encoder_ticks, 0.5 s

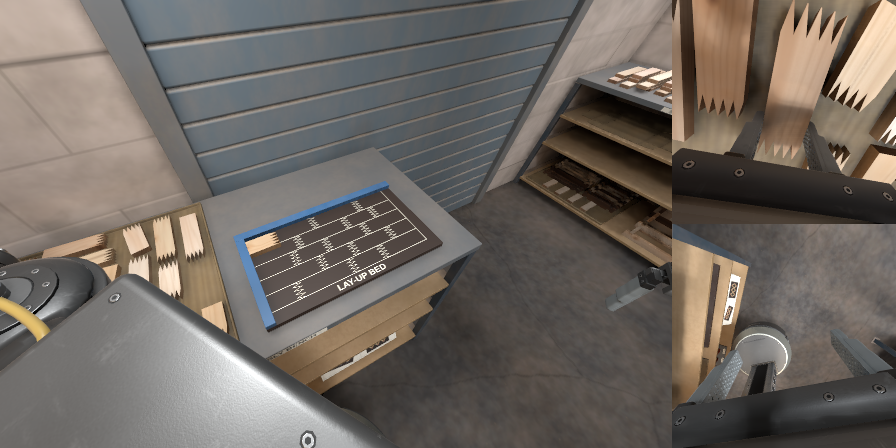R joints 120 42 -122 108 -73 18 152, 506 -330 231, 0 0 -100, 0 -100 0, 110. L joints 79 125 -117 100 -53 0 -58, 32 700 32, 0 0 -100, 85 -52 0, 47. Torso joints 797. Base. Head 29 49. Camera 119 39 641, 58 32 -75, 48 -88 0
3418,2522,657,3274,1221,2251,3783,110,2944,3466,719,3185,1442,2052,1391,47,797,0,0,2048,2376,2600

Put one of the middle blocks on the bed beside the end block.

3418,2521,657,3274,1220,2252,3783,110,2898,3497,818,3219,1383,2076,1401,33,796,0,0,2048,2375,2600
